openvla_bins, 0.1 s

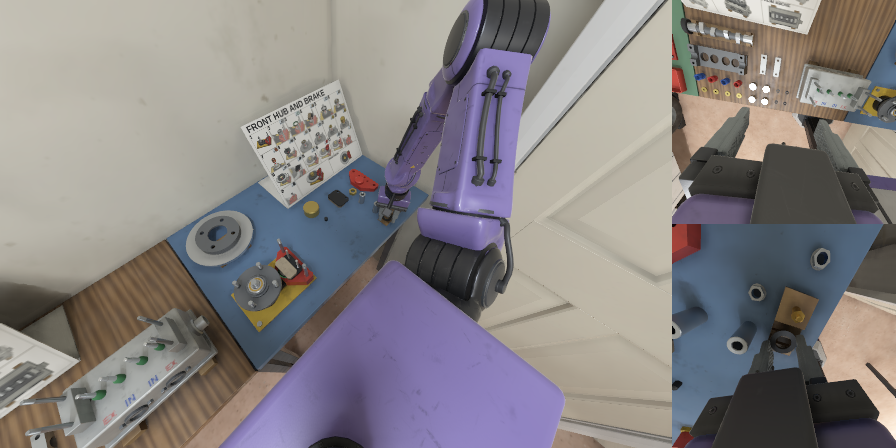R 179 -25 783, -1 56 83, 97 21 -13, 34. L -565 256 166, 0 56 83, 70 -60 40, 94. Base. Head -46 56. Camera 659, 0 -56 -83

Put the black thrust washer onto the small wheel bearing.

124 126 120 128 128 128 0 128 128 128 128 128 128 255 128 128 128 128 128
